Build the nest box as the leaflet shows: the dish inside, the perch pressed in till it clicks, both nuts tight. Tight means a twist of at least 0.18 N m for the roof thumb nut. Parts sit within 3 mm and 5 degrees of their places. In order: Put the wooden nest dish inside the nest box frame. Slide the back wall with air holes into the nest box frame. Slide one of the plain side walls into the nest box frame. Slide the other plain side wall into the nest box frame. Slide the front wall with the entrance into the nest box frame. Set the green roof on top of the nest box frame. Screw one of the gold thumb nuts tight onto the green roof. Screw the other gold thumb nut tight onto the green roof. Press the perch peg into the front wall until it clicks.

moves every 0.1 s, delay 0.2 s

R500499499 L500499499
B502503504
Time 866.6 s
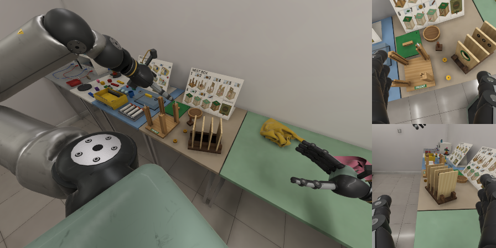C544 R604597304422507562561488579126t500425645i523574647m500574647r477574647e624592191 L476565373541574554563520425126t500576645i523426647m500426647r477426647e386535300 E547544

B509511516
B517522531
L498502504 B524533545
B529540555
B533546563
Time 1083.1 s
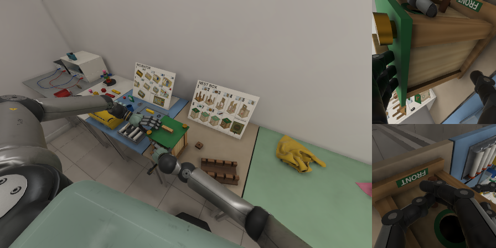C548 R468657338467574559429439536000t500494642i523490640m500508645r477578645e563626257 L456645369581556483445583513110t500565645i523437647m500437647r477438647e387558315 E520548

Rt500499500i500508504m500497500r500507497
R502502504t500498501i500507504m500498500r500510495 Lm500528502
R500502502r500505497
R500502501t500495501i500510503m500501500r500506497 Lr500522502
Rt500488502i500518504m500509501r500505497 Li500533502
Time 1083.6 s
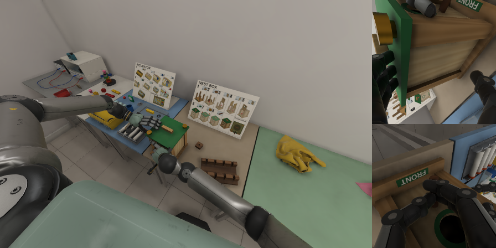C548 R468657338467574559429439536000t500493643i523494643m500509646r477583643e563626257 L456645369581556483445583513110t500565645i523437647m500437647r477438647e387558314 E520548

Rt500483502i500523503m500513501r500510494
Rt500485501i500520502m500512500r500509494 Lr500522503
Ri500522502r500508494
Ri500525503r500507494
Ri500525504m500501500r500504496
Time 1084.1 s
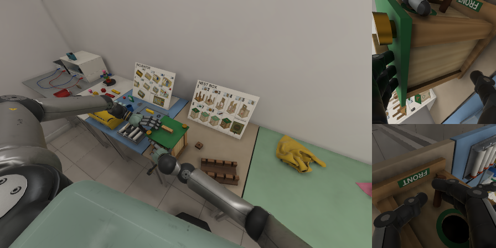C548 R468658337468574559430439538024t500479645i523508643m500521647r477595636e563626257 L455645369581556483445583514110t500565645i523437647m500437647r477438647e387558314 E520548

Ri500524504 Lr500521502
Ri500522504r500504496
Ri500521504r500504496 Lm500527502
Ri500520504r500504497
Ri500504502
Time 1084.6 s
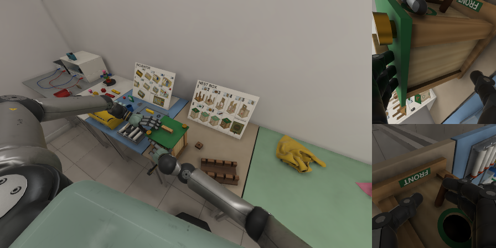C548 R468658337468574559430440538032t500474645i523522644m500524647r477597634e563626257 L455645369581556483445583513110t500565645i523437647m500437647r477438647e386558314 E520548

Ri500489500
Ri500486499r500504496
Ri500489499
R499501500i500494499r500504497 Lr500520503
R497502497500501500500r500503498
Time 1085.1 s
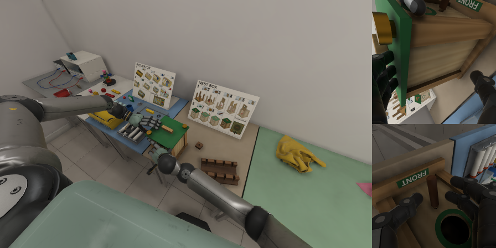C548 R468658337468574559430439538033t500474645i523530648m500524647r477600632e563626257 L456646369581556483445583514110t500565645i523437646m500437647r477438647e387558314 E520548

R495503494r500503497
R494503492499502500500
R493504492499502500500r500502498
R493504492500502500500
R493504492500502500500
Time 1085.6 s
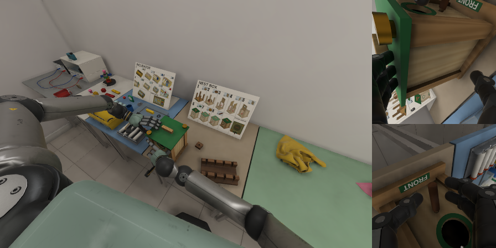C548 R466659335469574559431439539033t500474645i523524647m500524647r477600631e563626257 L455646369581556483445583513110t500565645i523437646m500437647r477437647e387558314 E520548

R493503492499502500500
R494503492
R495503493500501500500
R497503496500501500500 Lr500520502
R499502499
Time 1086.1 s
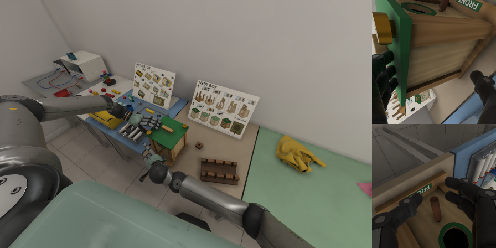C548 R462660330471575560432440542033t500474645i523524647m500524647r477601631e561625259 L456646369581556483445583513110t500565645i523437646m500437647r477437647e387558314 E520548

hold
R500500501t500502500i500498500m500498500r500502498 Li500534502
Rt500505500i500495500m500495500
Rt500505500i500495500m500495500
Rt500505500i500495500m500495500r500502498 Lm500527501
Rt500505500i500495500m500495500
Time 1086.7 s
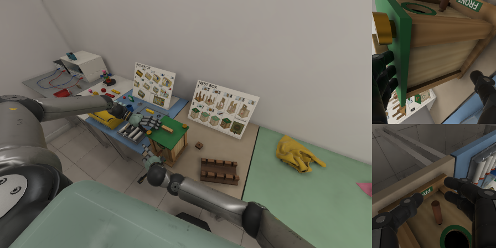C548 R461661328471574560433440543029t500476645i523522647m500522647r477601631e561625260 L456646369581556483445583513110t500565645i523437646m500437647r477437647e387558314 E520548

Rt500505500i500495500m500495500
Rt500505500i500495500m500495500 Lm500527502r500519503
Rt500505500i500495500m500495500
Rt500505500i500495500m500495500
Rt500505500i500495500m500495500
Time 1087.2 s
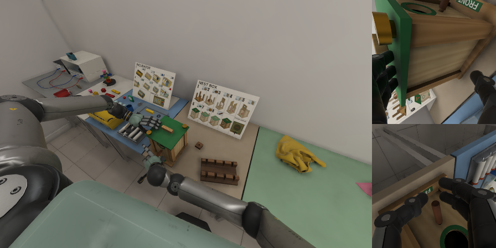C548 R461661328471575560433440543015t500483645i523515647m500515647r477600632e561625260 L456646369581556483445583513110t500565645i523437646m500437646r477437647e387558314 E520548

Rt500505500i500495500m500495500
Rt500505500i500495500m500495500
Rt500505500i500495500m500495500 Lm500527503
Rt500501500i500499500m500499500
Rt500504498i500496498m500496498r500502498
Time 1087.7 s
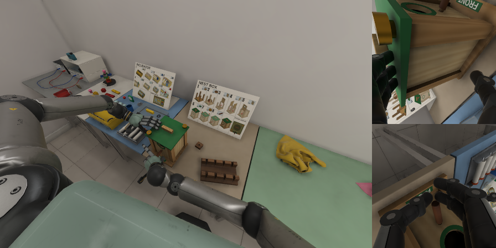C548 R461661328471575560433440543001t500490645i523508647m500508647r477600632e561625260 L456646369581556483445583513110t500565645i523437646m500437646r477437647e387558314 E520548

Rt500508497i500494498m500493497r500499501 Lm500527503
Rt500509496i500493497m500492497r500495504
Rt500503499i500499500m500496499r500493506
Rr500496503
Rr500499501
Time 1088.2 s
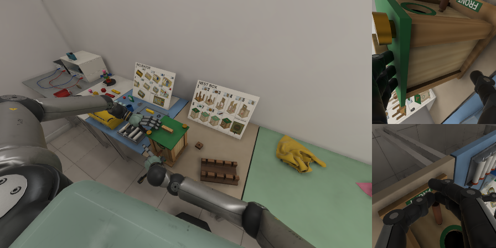C548 R461661328471575560433440543000t500493644i523500645m500507647r477597634e561625260 L456646369581556483445583513110t500565645i523437646m500437646r477437647e387558314 E520548

R502502500500500501500t500502499m500496498 Li500535502
R504503500r500503498
R505503501t500502499
R504501502
R503500503
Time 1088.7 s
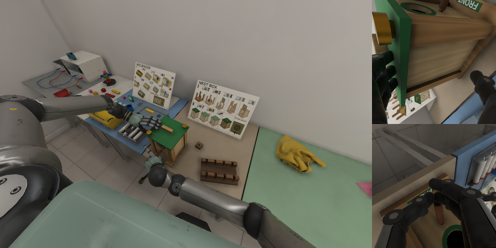C548 R462662328471574560433439542000t500493645i523502645m500507647r477594636e562625259 L455646369581556483445583513110t500565645i523437646m500437646r477437647e387558314 E520548

R503499504
R502498503r500501499
R501496502 Lm500528503
R501495501
R501496501t500502499
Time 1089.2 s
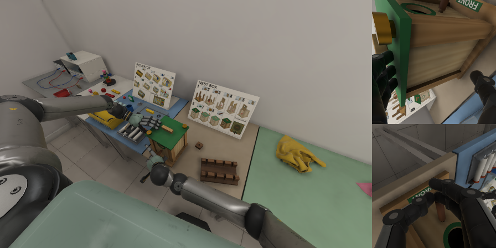C548 R463661329471574560433439542000t500492645i523502645m500507647r477594636e563625259 L455646369581556483445583513110t500565645i523436646m500437646r477437647e387558314 E520548

R502497503m500497499
R502498504
R503499506
R505500508 Li500536501
R506501509
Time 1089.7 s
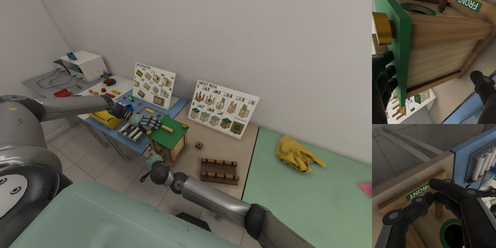C548 R463659329470574560433439542000t500492645i523502645m500507647r477592638e563625259 L456646369581556483445583513110t500565645i523437646m500437647r477437647e387558314 E520548

R507501509
R506501508
hold
Rt500502499
hold
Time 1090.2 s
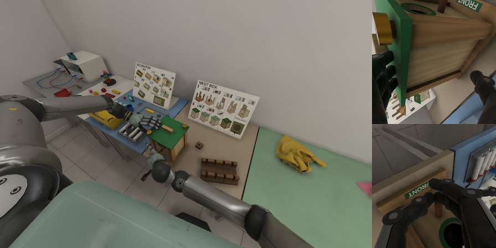C548 R464659331470574560433439542000t500492645i523502645m500506647r477592638e563626258 L456646369581557483445582513110t500565645i523437646m500437647r477437647e387558315 E520548

Lr500519502
Rm500498499
R505501507
R503501505
R502501503
R501501501
R500501499t500501498m500498499r500504497
R499501499t500496500i500506501m500503500
Rt500487500i500515501m500512500r500507494
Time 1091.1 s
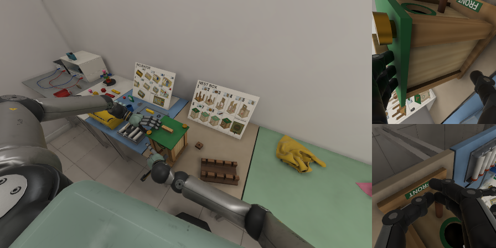C548 R464659330471574560433439542000t500492644i523502645m500507647r477592638e563625258 L456646369581556483445583513110t500565645i523437646m500437647r477437646e387558314 E520548

R500500501t500482501i500520501m500516500r500507494
Ri500517500m500515500r500507494
Ri500510500r500507494
Rt500496500r500504496 Lr500518503
Rr500503497 Lm500528502
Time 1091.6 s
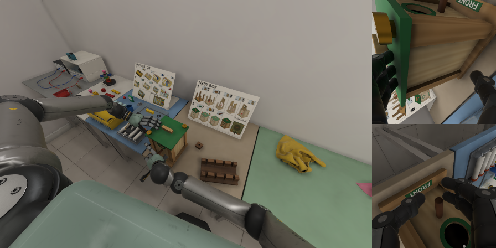C548 R464659330471574560433439542028t500476645i523521646m500522646r477599633e563625258 L455646369581556483445583513110t500565645i523437646m500437647r477437646e387558314 E520548

hold
Rm500499500r500501499
Rt500501500
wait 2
R501500504
R502500507
R502499508
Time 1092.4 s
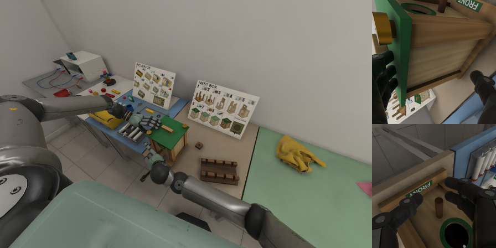C548 R464659330471574560433439542032t500474645i523524646m500524646r477602629e563625258 L456646369581556483445583513110t500565645i523437646m500437647r477437647e387558314 E520548

R502499509 Li500536501
R502499509
R502500507
R501500504
hold
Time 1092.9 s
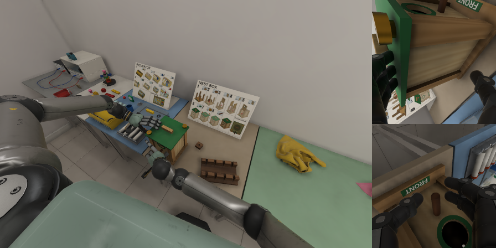C548 R465658334471574560433439543032t500475645i523524646m500524646r477602629e562625258 L456646369581556483445583513110t500565645i523437646m500437647r477437647e387558314 E520548

hold
Rt500502500i500499500m500499500
Rt500505500i500495500m500495500
Rt500508500i500492500m500492500
Rt500505500i500490500m500490500
Rt500505500i500495500m500495500
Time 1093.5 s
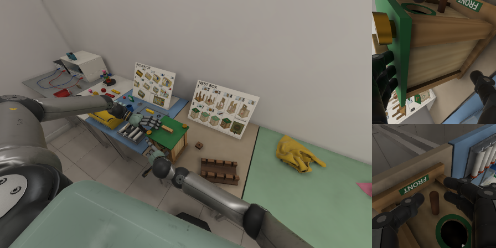C548 R465658334471574560433439542027t500477645i523521646m500521646r477602629e561625258 L456646369581556483445583513110t500565645i523437646m500437647r477437647e387558314 E520548

Rt500505500i500496500m500496500
Rt500503499
Rt500505498i500496499m500496499r500496503
Rt500507497i500494498m500494498r500494505 Li500537501
Rm500494498r500494505
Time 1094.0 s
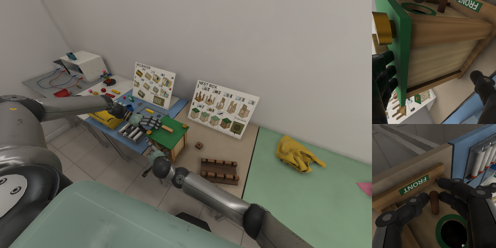C548 R465658334471574560433439542013t500484645i523513646m500514647r477602629e561625258 L456646369581556483445583513110t500565645i523437646m500437647r477437647e387558314 E520548

Rt500507498i500496499m500493498r500494505
Rt500506498r500494505
Rm500492497r500493505
Rt500506498i500499499r500493504
Rr500493504
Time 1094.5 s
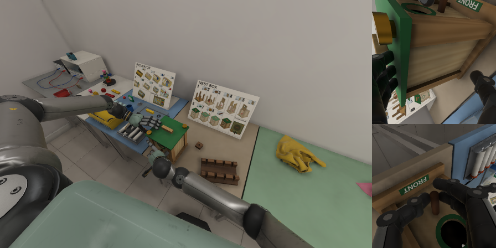C548 R465658334471574560433439542010t500486644i523507645m500514647r477593637e562625258 L455646369581556483445583513110t500565645i523437646m500437647r477437647e387558314 E520548

Rr500493504 Lr500518503
R499501499t500505498r500493504
R499501498i500500501r500493503
R499500499
R499500499r500496502
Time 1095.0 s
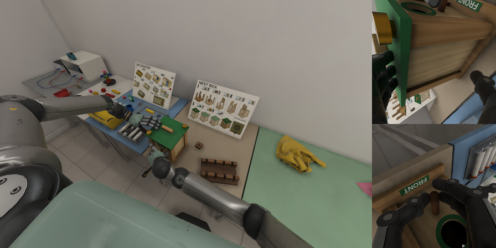C548 R465658334471574560433439543010t500486644i523506644m500514647r477582643e561625258 L455646369581556483445583513110t500565645i523437646m500437647r477437647e387558314 E520548

hold
Rt500504499m500493498
Ri500501500m500494498
Rr500501499
Rt500503499i500502500r500503498 Lm500527502
R500500501t500502499m500495498r500505498
R501500502m500496499
Rt500501500i500499500m500499500r500499500
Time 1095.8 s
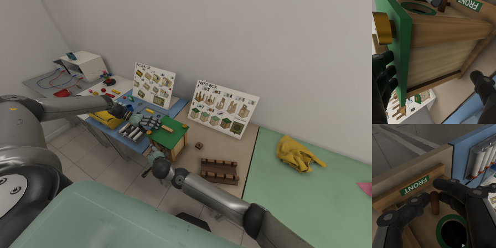C548 R465658334471574560433439543010t500486644i523508645m500514647r477579644e561625258 L455646369581556483445583513110t500565645i523437646m500437647r477437647e387558314 E520548

Rt500501500i500499500m500501500r500496502
R500501501t500499500i500501500
Rm500501500r500498501
Rt500498500i500502500m500501500
Rt500496500i500503500m500503500
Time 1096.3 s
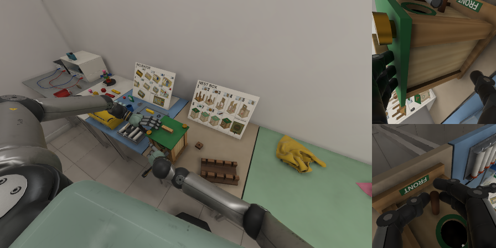C548 R465658334471574560433439542013t500485645i523509645m500515647r477578645e561625258 L455646369581556483445583513110t500565645i523437646m500437647r477437647e387558314 E520548

Rt500493500i500509501m500506500r500508496
Rt500491500i500513501m500508499r500514492
Ri500511501r500514492 Lr500518502
Ri500507501m500504500r500513491
Rr500511492
Rr500509493 Lr500517502
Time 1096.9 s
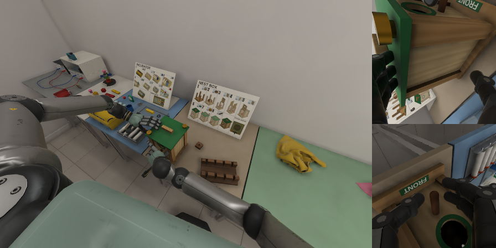C548 R465658334471574560433439542030t500476645i523521646m500523646r477591638e561625258 L456646369581556483445583513110t500565645i523437646m500437647r477437647e387558314 E520548

Ri500501500r500506495
hold
Rr500502498
hold
R501500500 L497518498r500517503
R503495497 L497511498500499507500
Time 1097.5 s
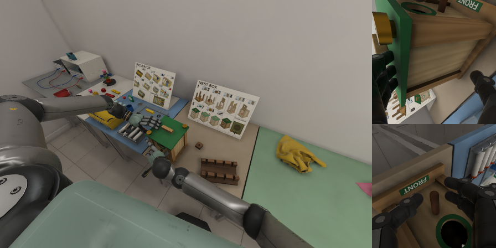C548 R465658334471574560433439542032t500475645i523524646m500524647r477602629e561625258 L455646369581556483445583513110t500565645i523437646m500437647r477437646e387558314 E520548

R505490493 L497503497500499506500
R506486490 L498494498500499504500i500535501
R508485487 L497486498500500502500m500521501r500512501
R512485485 L493480499501500500500i500524500m500514500r500505500
R517484483 L488476500501500499500i500513500m500504500r500491499
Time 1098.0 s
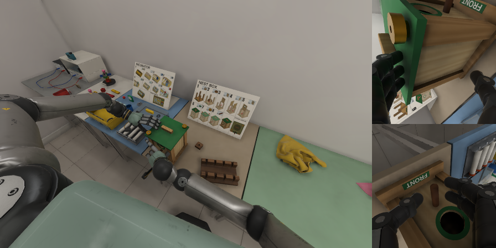C548 R467653330471574560433439542032t500475645i523524646m500524647r477602629e563626256 L455642368581557483445582512096t500565645i523452649m500451648r477449649e385556312 E520548

R525481478 L477473503i500502499m500484499r500486498
R532478474 L466472505i500478500m500478499r500487498
R535477473 L461473507i500473499m500481498e504483504
R532479475 L462476507i500474498m500489498e508483509
R524484481 L470480506e510490512
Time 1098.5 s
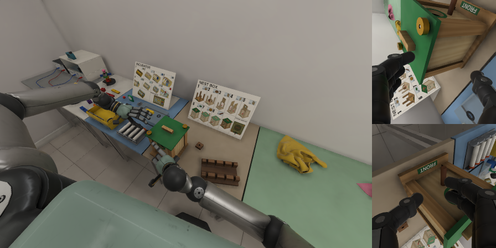C548 R480643318470574560433439542032t500475645i523524646m500524647r477602629e574628249 L443629370581556483446583513103t500565645i523458649m500444648r477439647e383552308 E520548

R516490488 L481488503
R508495494 L491494502i500497499
hold
L501499498
hold
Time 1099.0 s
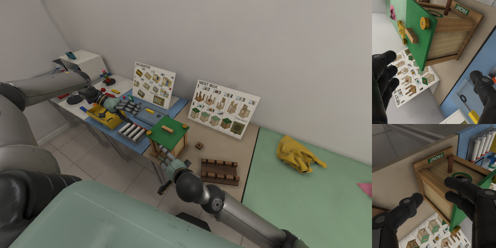C548 R489636311471574560433439543032t500475645i523524646m500524647r477602629e581630240 L431621373581556483445583513109t500564645i523438647m500437646r477438647e385546311 E520548

R501500498
hold
hold
hold
hold
hold
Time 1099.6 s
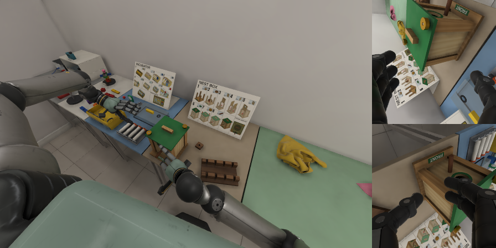C548 R490636311471574560433439543032t500475645i523524646m500524647r477602629e581630240 L431621373581556483445583513110t500565645i523437647m500437646r477438647e386546311 E520548

hold
hold
hold
hold
hold
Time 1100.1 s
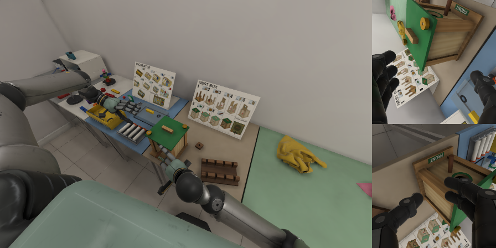C548 R490637311471574560433439543032t500475645i523524646m500524647r477602629e581630240 L431621373581556483445583513110t500565645i523437647m500437646r477438647e386546311 E520548

done
